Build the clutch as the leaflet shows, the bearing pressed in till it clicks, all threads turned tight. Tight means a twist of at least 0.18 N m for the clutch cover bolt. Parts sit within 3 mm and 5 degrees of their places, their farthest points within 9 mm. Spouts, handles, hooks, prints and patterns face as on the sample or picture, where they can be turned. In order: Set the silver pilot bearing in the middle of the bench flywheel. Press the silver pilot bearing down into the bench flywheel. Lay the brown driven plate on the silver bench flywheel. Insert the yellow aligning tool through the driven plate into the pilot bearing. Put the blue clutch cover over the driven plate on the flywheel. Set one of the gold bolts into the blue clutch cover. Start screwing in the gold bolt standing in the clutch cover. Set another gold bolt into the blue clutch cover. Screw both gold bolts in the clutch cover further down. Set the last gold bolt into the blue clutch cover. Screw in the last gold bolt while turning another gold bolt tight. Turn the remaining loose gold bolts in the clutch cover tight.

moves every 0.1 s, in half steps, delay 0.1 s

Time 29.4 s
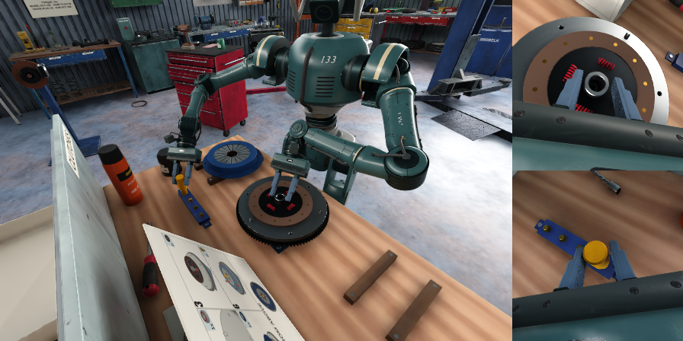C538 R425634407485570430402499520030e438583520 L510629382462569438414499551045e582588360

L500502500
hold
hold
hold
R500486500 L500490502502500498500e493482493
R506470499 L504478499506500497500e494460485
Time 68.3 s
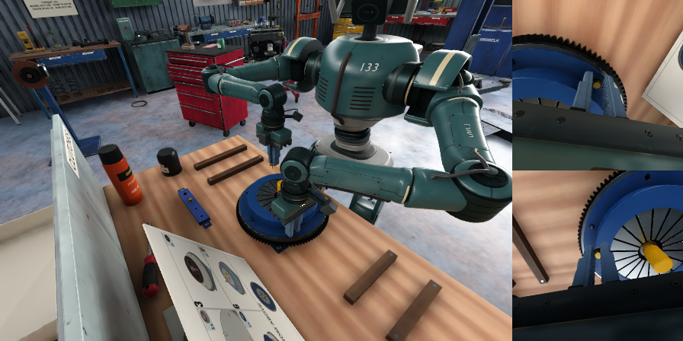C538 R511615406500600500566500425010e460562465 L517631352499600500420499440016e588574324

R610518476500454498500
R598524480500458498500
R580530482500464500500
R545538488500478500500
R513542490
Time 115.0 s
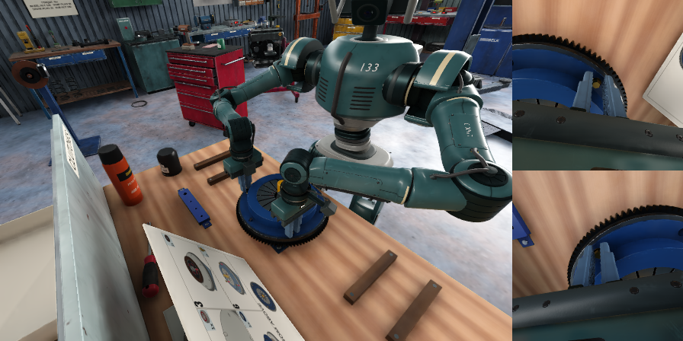C538 R484631394500600500582500557010e464584466 L517632352499600500420500440016e587573324

R498500502502496500510 L500500500500506500484
R498500500500472500506 L498500500500530500500
R498502500500446500500 L498500498500558498500
R496502499500418500500 L496500499500584498500
R497502496500398500500 L494500499500602500500
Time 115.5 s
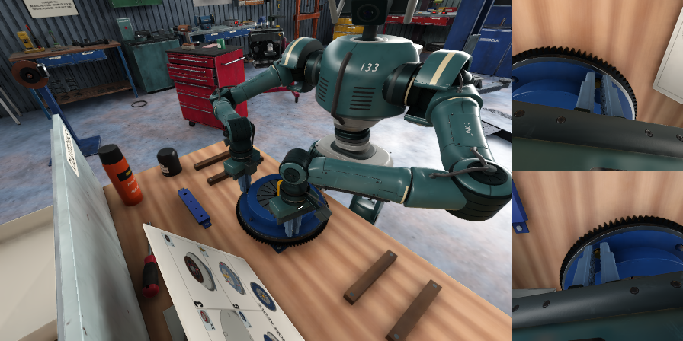C538 R484631394500600500563500578010e464583466 L517632352500600500406500467010e587573324

R497502496500388500500 L492500499500606500500
R497500494500394500500 L492500501500598500500
R499500496500436500500 L494500501500562500500
R502500498500478500500
hold
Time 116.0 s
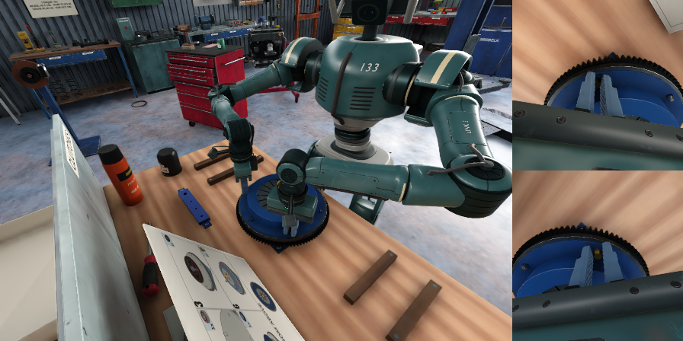C538 R484631393500600501488499599016e463580465 L515632352500600500409500542010e586571324

hold
R498500500498530500484 L500500500498474502510
R498500502498562500500 L502500500498444502506
R501500506500586500500 L504500499500416500500e504504499
R501500506502602500500 L506500499500396500500
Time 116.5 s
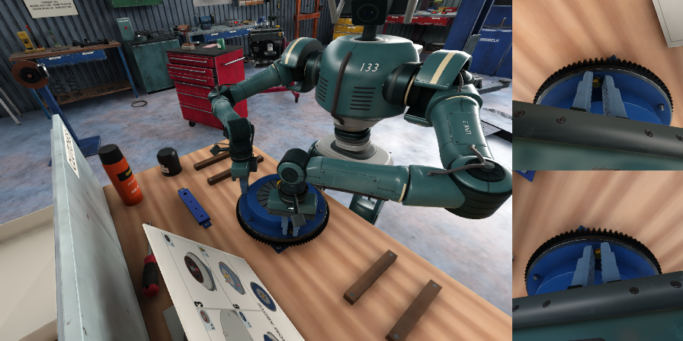C538 R484631393500600500510500599011e463581465 L516632352499600500403500524016e586571324

R503500506502606500500 L506500501500390502500
R503500504502598500500 L507502503500398502500
R502500502502562500500 L504500501500436500500
R500500500500522500500 L502500500500476500500
hold
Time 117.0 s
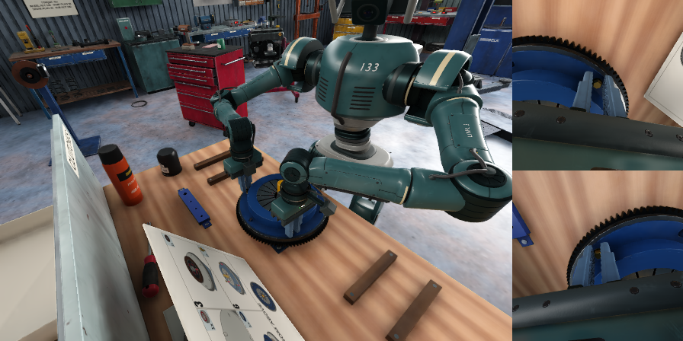C538 R484631394500600501582500558011e465584466 L517632353500600499420500440016e587574324

hold
R498500498500474500510 L498500500500532500484
R498500498500444500505e494484499 L496500499500564500500e496486499
R495500497500418500500 L496500499500586498500
R497500494500398500500 L494500499500600498500
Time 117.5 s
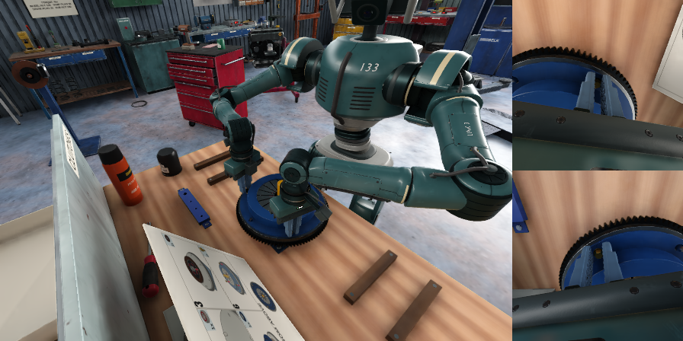C538 R484631394500600500562500578016e464583466 L517632352499600500405499468010e587572324

R499500494500390500500 L494500501500606498500
R499500494498396500500 L494500501500598500500
R499500496500436500500 L496500501500562500500
R500500500500478500500
R500500500
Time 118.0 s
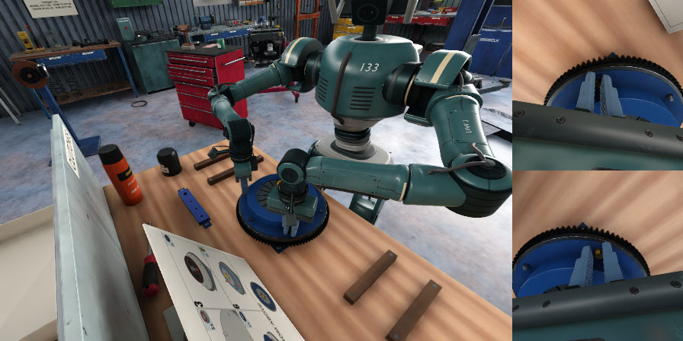C538 R484631392499600501488499599016e463579464 L515632352500600500409500542010e586570324

L498500500500500500500
hold
R500500500500506500484 L498500500500496500510
R500500502500530500500 L500500500500474500506
R501500504500558500500 L502500500500446500500
R501500504500584500500 L506500499500418500500
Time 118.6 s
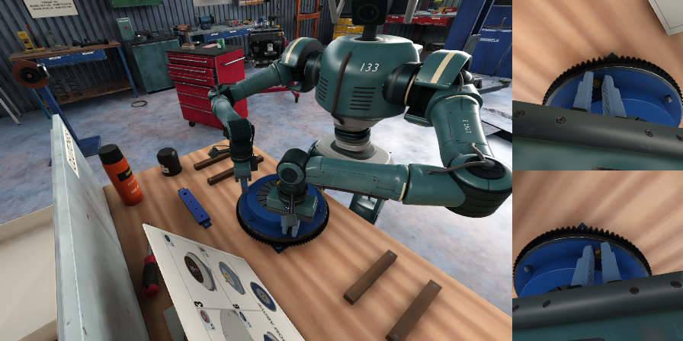C538 R483631393499600500497500600011e463580465 L515632352500600500406500535016e586571324

R503500504502602500500 L506500499500398502500
R503502504502606498500 L506502501500390502500
R502502502500598498500 L506502501500396500500e504504499
R502500500500562500500 L504500501500436500500
R500500498500522500500 L500500500500478500500
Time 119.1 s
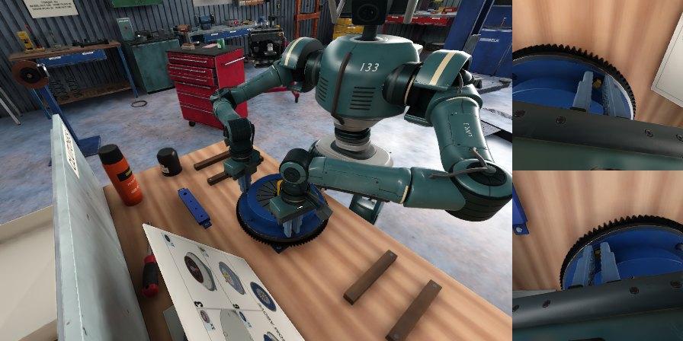C538 R484631394500600500576500565011e464584466 L517632353500600500415500448016e587573324

R500500498
R500500498500500500500
hold
R500500498500494500510 L500500500500506500484
R497500496500472500505 L500500500500530500500
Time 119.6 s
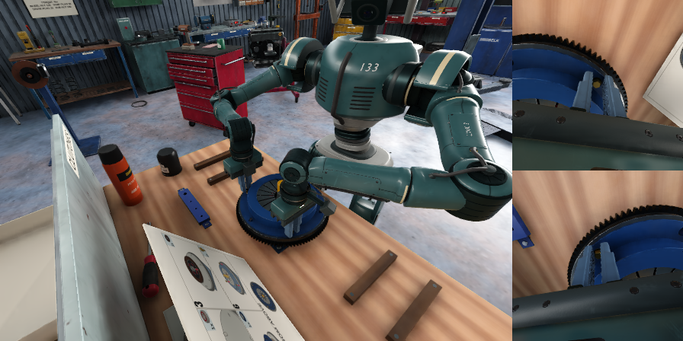C538 R484631394500600501582500557010e465584466 L517632353500600500420500440016e587573324

R497502496500446500500 L498500498500558500500
R497502496500420500500 L496500499500584498500
R497500496500400500500 L494500499500602498500
R497500494500390500500e493476495 L494500499500606500500
R499500494498396498500 L494500499500598500500
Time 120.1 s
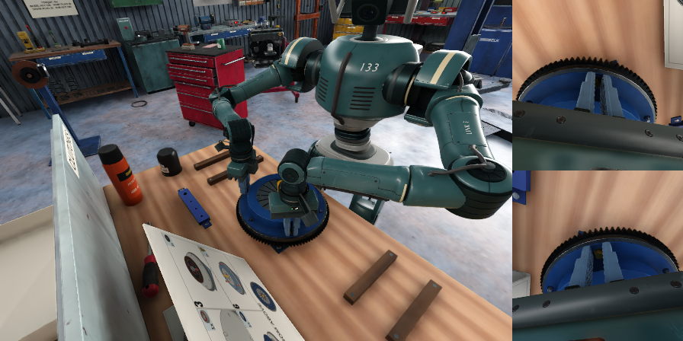C538 R484631393500600501527499596015e464582465 L516632352500600500400500507010e586571324

R500498498498436500500 L496500501500560500500
R500500500500478500500 L498500498500522500500
hold
R500500500500500500500
R500500500500504500484 L498500498500494500510
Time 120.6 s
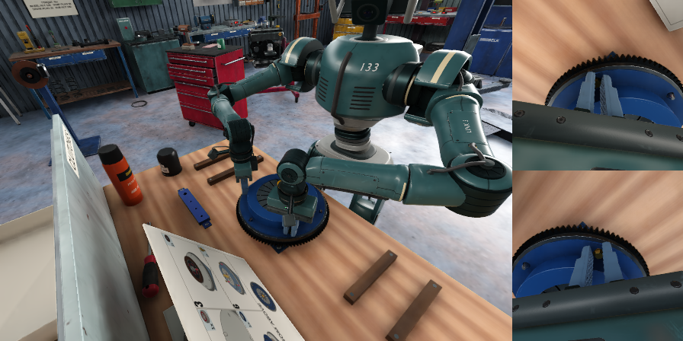C538 R484631393500600500488499599015e463579465 L516632353500600500410500543010e586570324

R498500500500530500500 L500500498500472500506
R498500502500560500500 L502500500500446500500
R501500504500586500500 L506500499500418500500
R501500504500602500500 L506500499500398502500
R503502504502606500500 L506502501500390502500
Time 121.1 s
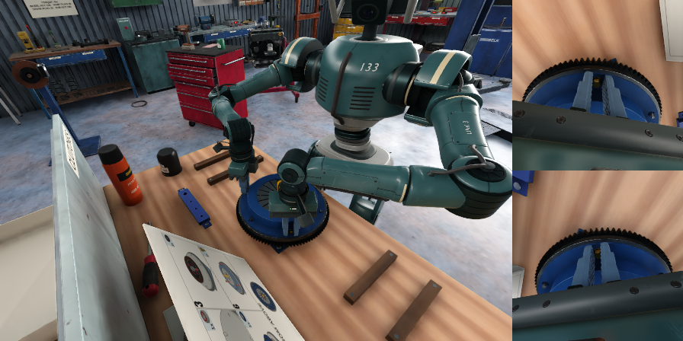C538 R484631393500600500537500593011e463581465 L516632352500600500400500496016e586572324

R503502504502598500500 L506502501500396500500e504504499
R502500502500560500500 L504500501500436500500
R500500500500522500500 L500500502500478500500
hold
hold
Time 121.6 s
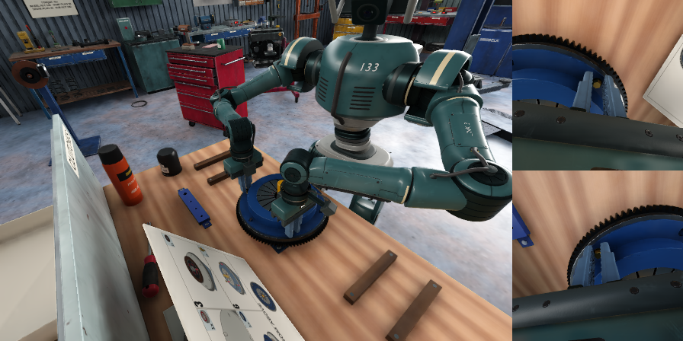C538 R484631394500600500582500557010e464584466 L517632353500600500420500440016e587573324

R498500498500474500510 L498500498500530500484
R497500496500444500505 L497500496500564500500
R495500497500416500500 L496500499500588498500
R497502496500398500500 L496500499500600498500
R499502494500392500500 L494500499500606500500
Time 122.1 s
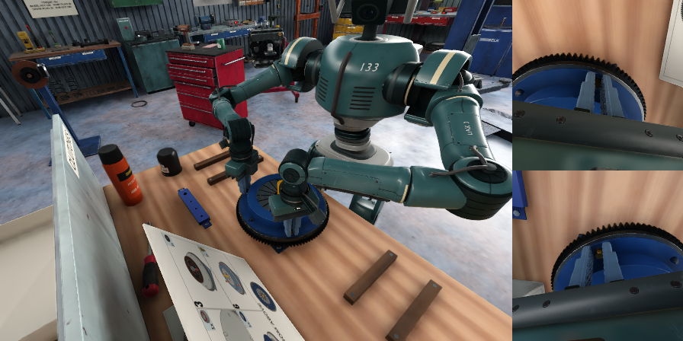C538 R484631393500600501546500589015e464582466 L516632352500600500401500486010e587572324

R499500494500396500500 L494500501500598500500
R499498496500434500500 L496500501500560500500
L498500500500522500500
hold
hold
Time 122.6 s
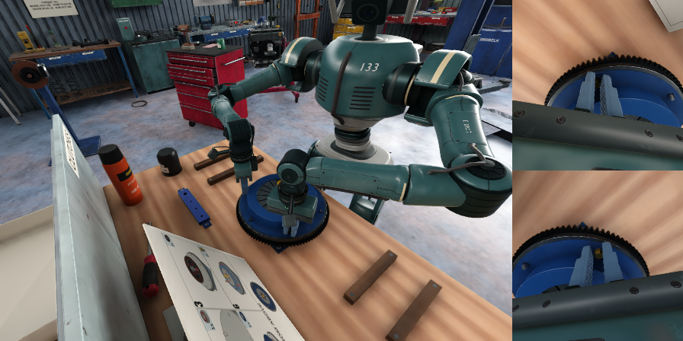C538 R484631392499600501487499599015e463579464 L515632352500600500410500543010e586571324

R500500502500530500484 L502500500500472500510
R501502504500562500500 L502500498500444500506
R501502504500586500500 L504500499500418500500
R503502504500602500500 L506500499500398500500e504504499
R503502504500606500500 L506502501500390502500
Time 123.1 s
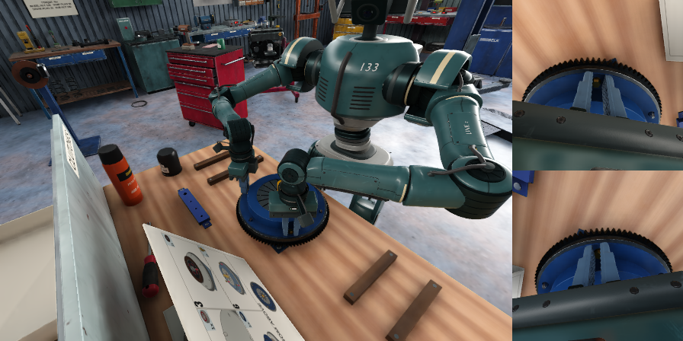C538 R484631393500600501537500593010e464581465 L516632352500600500400500496016e586572324

R505502503500598500500e503510504 L506502501500396502500
R502502502500562500500 L504502501500436500500
L500500500500478500500
hold
L500500500
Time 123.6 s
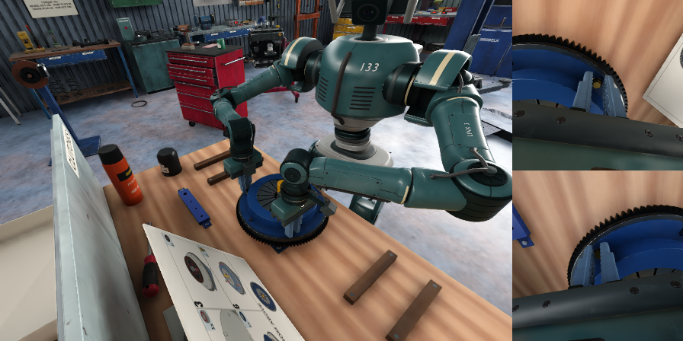C538 R484631394500600500582500557010e464584466 L517632353499600500420499440016e587573324

R500502498500496500510 L500500500500506500484
R500502498500474500506 L500500498500530498500
R497500496500446500500 L498500498500560498500
R495498497500418500500 L496500499500584498500
R497500496500398500500 L496500499500600500500
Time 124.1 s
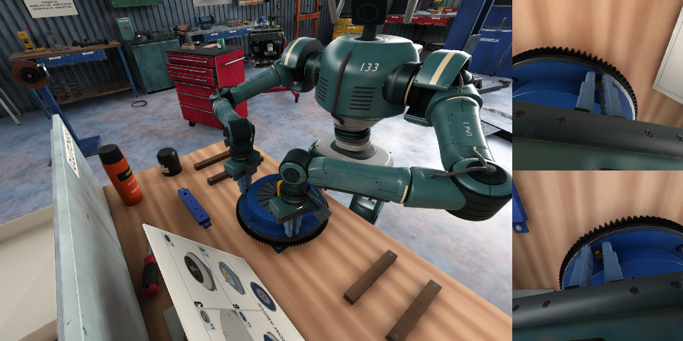C538 R484631394500600500562500578016e464583466 L517632352500600500405500468010e587573324

R499500494498390500500 L494500499500606500500
R499500494498396500500 L494500501500598498500
R499500496500436500500 L496500501500562500500
R500500498500478500500
hold
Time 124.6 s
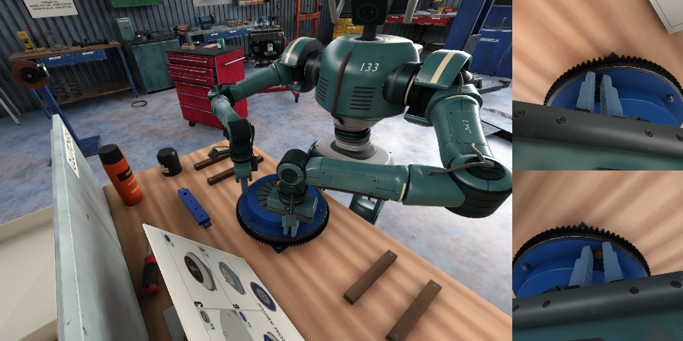C538 R484631392499600500488500599016e463579465 L515632352500600500409500542010e586571324

L500500500500500500500
R500500500500506500484 L500500500500496500510
R500500502500530500500 L502500500500474500506
R500500502500560500500 L502500500500446500500e500500500
R501500504502584500500 L504500499500418500500
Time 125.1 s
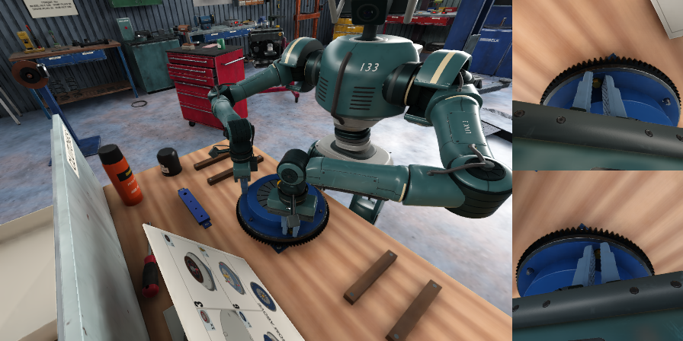C538 R484631393499600500504500600010e463580465 L516632352500600500404500529016e586571324

R503500504500600500500 L506500499500398502500
R503500504500606500500 L506502499500390502500
R505500503500600500500 L506502501500396500500
R502500502500562500500 L502500502500436500500
L500500502500478500500
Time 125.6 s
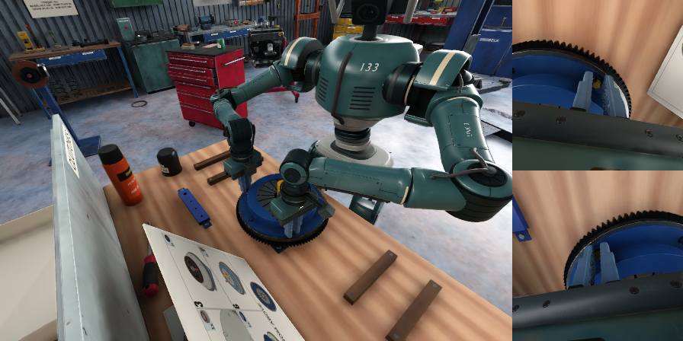C538 R484631394500600500576500565010e464584466 L517632352500600500415500448016e587573324

hold
L500500500
R500500498500496500510 L500500500500506500484
R500500498500474500506 L500500498500530500500
R498500498500448498500e494484499 L497500496500560500500
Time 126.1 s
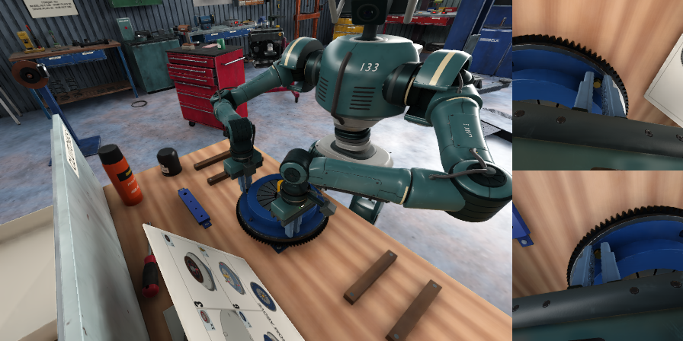C538 R484631394500600500580500561015e465584466 L517632353500600500418500443011e587574324

R497500496500420500500 L495500497500584498500e494484499
R495500497500404500500 L496500499500596498500
R497500496500422500500 L496500499500576500500
R498500498500448500500 L498500498500550500500
R500500498500460500500 L498500498500538500500
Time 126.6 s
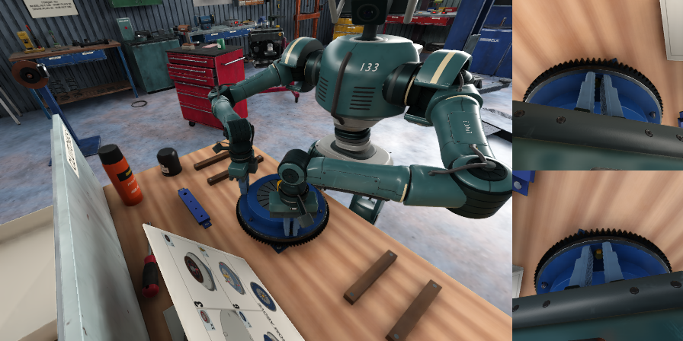C538 R483631393500600501522499597016e463580465 L516632352500600500401500511010e586571324

R502500498498462500500 L498500498500534500500
R501500496498464500500 L498500498500534500500
R500500498500466500500 L498500498498532500500
R500500498500480500500 L498500498498520500500
R500500500500494500500
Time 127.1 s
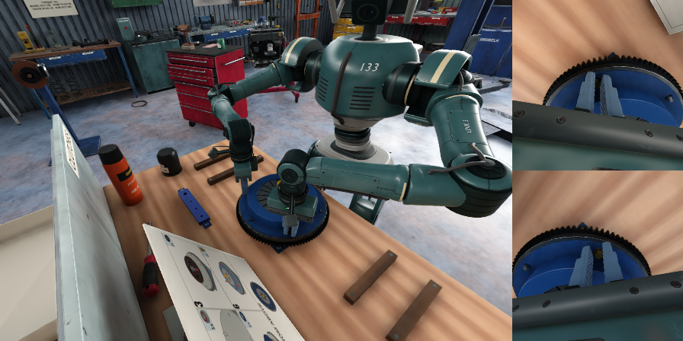C538 R484631393499600500489500599016e463579465 L516632353500600500409500541010e586570324

L500500498500500500500
hold
R498500500500506500484 L500500498500494500510
R500500500500530500500 L500500498500472500506
R501500504502560500500 L502500500500446500500
R501500504502584500500 L504500501500418500500
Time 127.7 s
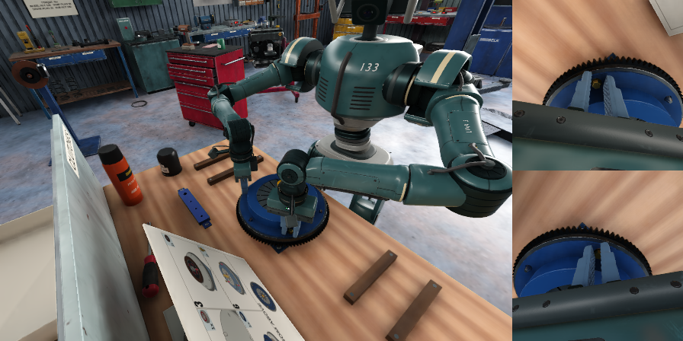C538 R484631393499600500497500600010e463579465 L515632352500600500406500535016e586571324

R503500506500600500500 L506500501500398502500
R505500505500606500500 L506502501500392502500
R505500503502598500500 L506502501500398500500e504504499
R502500502502560500500 L504500501500436500500
R502500500500522500500 L500500500500476500500
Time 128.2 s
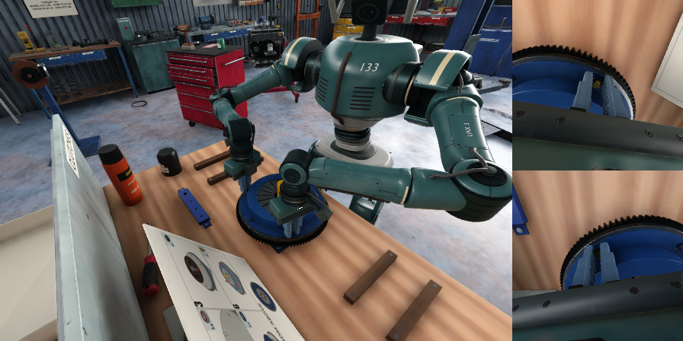C538 R484631394500600501576500565010e464583466 L517633352500600500414500449016e587573324

L500500500
hold
R500500500500496500510 L500500500500506500484
R500500498500474498506 L498500500500530500500
R498500498500446498500 L496500499500560500500
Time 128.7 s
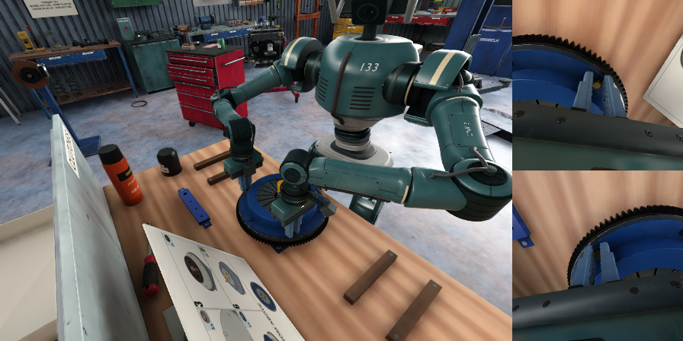C538 R484631394500600501581500558011e464584466 L517633353500600500419500441011e587573324

R495500497500418500500 L496498499500586500500
R495502495498398500500 L494498499500600498500
R497500494498390500500 L494498501500606498500
R499500496498398500500 L494498501500598500500
R499500496500436500500 L496498501500560500500
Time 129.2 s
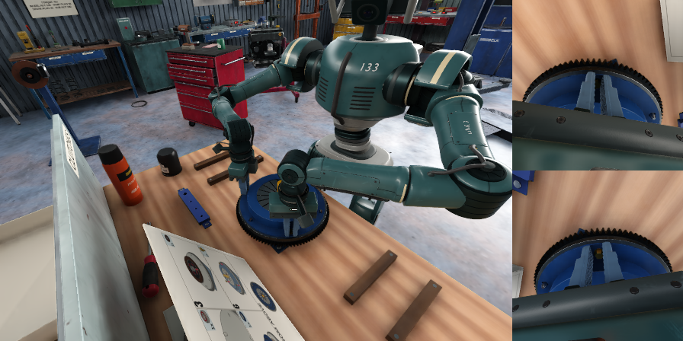C538 R484631393500600500516500599016e463581465 L516633352500600500401500516010e586571324

L498498500500522500500
R500500500500496500500 L500498500
hold
hold
hold
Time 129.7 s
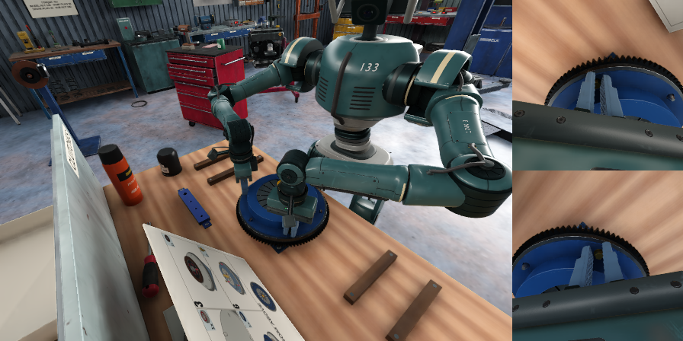C538 R483631392500600500487499599016e463580465 L515633352500600500409500542010e586571324

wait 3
L500496500
hold
hold
R500498502500530500484 L502496500500474500510
R501498504500564500500 L504496499500444500506
R503500506500586500500e501506504 L506500501500418500500
R503500506500600500500 L506502501500398502500e504506499
R505500505502606500500 L506500501500390502500
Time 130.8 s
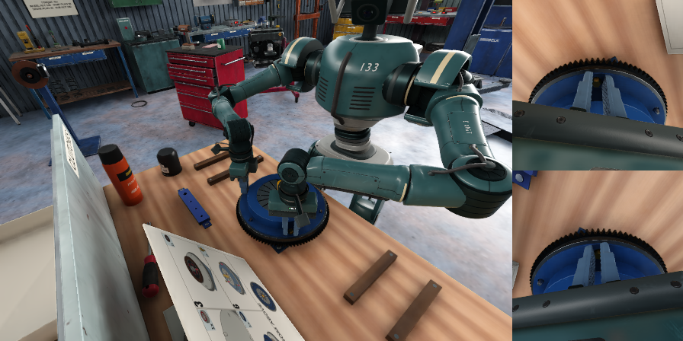C538 R484631393500600500528500596010e463581465 L516632352500600500400500506016e586571324

R505500503502598500500 L506500501500396500500
R504500501500560500500 L504502501500436500500
R502500500500522500500 L502500502500478500500
hold
L500500500
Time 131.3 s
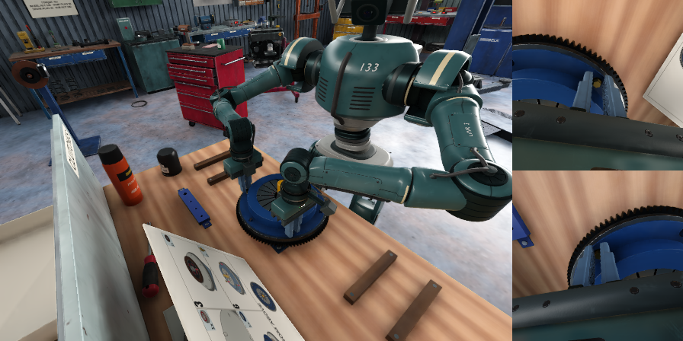C538 R484631394500600500582500558010e464583466 L517632353500600500420499440016e588573324

R500500498500494500510 L500500500500506500484
R500500498500472500506 L498500498500530500500
R499500496500446500500 L498500498500560500500
R497500496500420500500 L498500498500586498500
R497500496500400500500 L496500499500600498500
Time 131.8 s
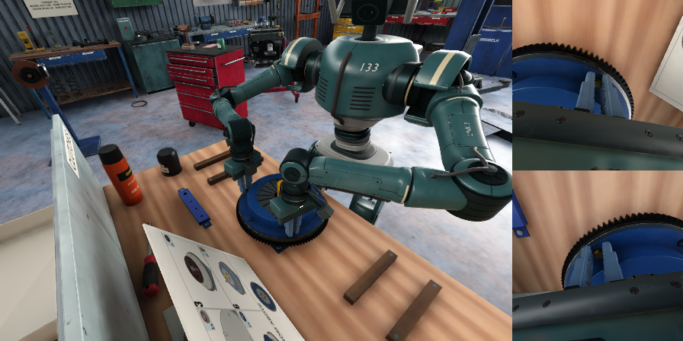C538 R484631394500600501568500573016e464583466 L517632352499600500409499460010e587573324

R497500494498390500500 L496500501500606498500
R499498494498396500500 L496500501500600498500
R500500498500436500500 L498500500500562498500
R500500498500478500500
L500500500500502500500
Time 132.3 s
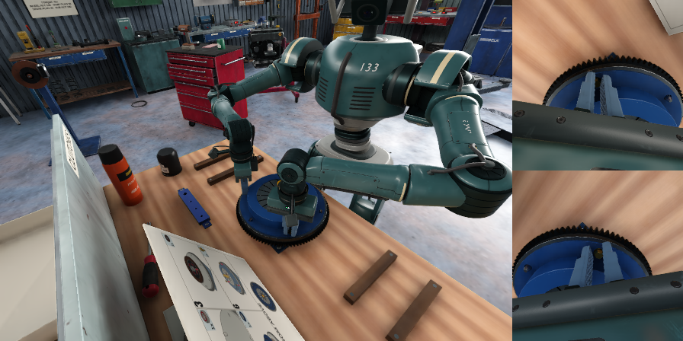C538 R484631393499600500489500599016e463579465 L515632352500600500409500541010e586571324

R500500500500500500500
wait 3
L500502500
hold
hold
R500500502500530500484 L502502500500474500510e500498500
R501500504500562500500 L504502499500444500506
R501500504500586500500 L504504499500418500500
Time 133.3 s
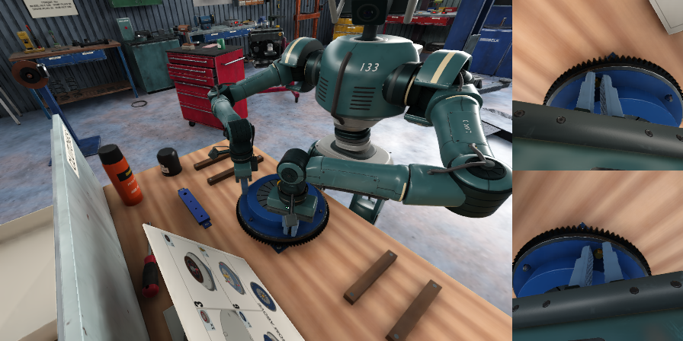C538 R484631393499600500497500600013e463580465 L516632352500600500406500535010e586570324

R503500506500600500500 L504502499500400502500
R503500506500606500500 L506500499500390502500
R505500505502598498500 L506500501500396500500
R503500504502560498500 L502500502500436500500e500500500
R502500502500522500500 L500500502500478500500
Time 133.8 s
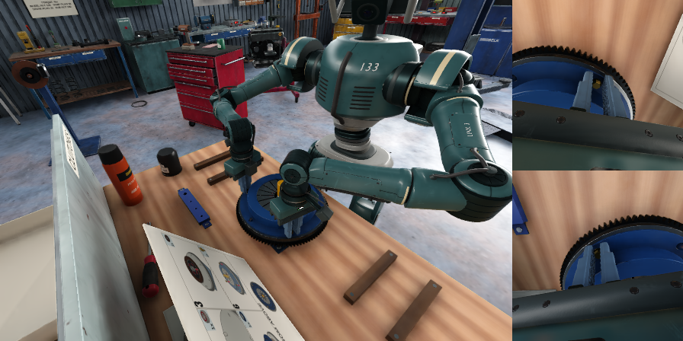C538 R484631394500600500576500565010e464584466 L517632352500600500414500448016e587573324

hold
L500500500500500500500
R500500500502494500510 L500500500500504500484
R500500500500472500506 L500500500500530500500
R498500498500448500500 L496500499500560500500
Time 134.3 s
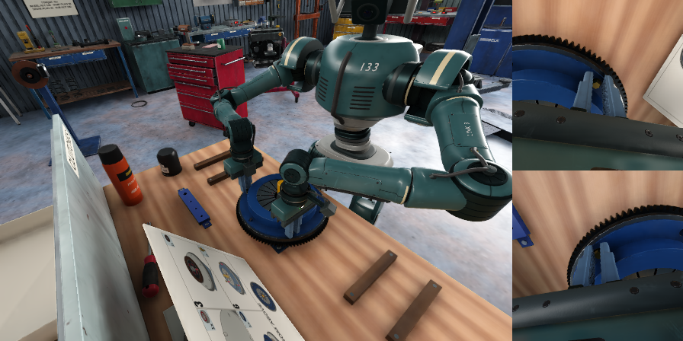C538 R484631394500600501581500559010e465584466 L517633352500600500419500441011e587573324

R495498497500420500500 L496500499500586500500
R497500494500398500500e493478495 L494500499500600500500
R499500494498390500500 L494500501500606498500
R499500494498398500500 L494500501500598498500
R499500496500436500500 L498500500500562500500
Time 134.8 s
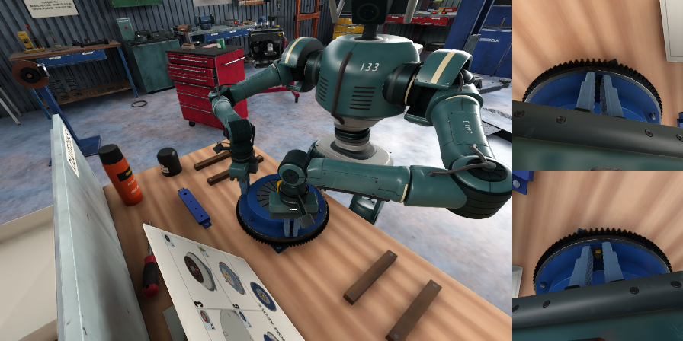C538 R484631393500600501526499596016e463580465 L516633352500600500400500506010e586571324

R500498498500476500500
L500500500
L500500500500500500500
R500500500500506500484 L500500500500496500510
R500502502500532500500 L502500500500474500506
